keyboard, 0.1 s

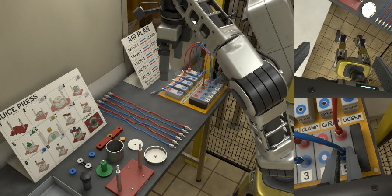R 387 878 1336, -51 78 36, 57 0 82, 12. L 64 389 666, 0 100 0, 35 0 94, 110. Base. Camera 952, 0 60 80, 100 0 0

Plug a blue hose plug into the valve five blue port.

R> z15
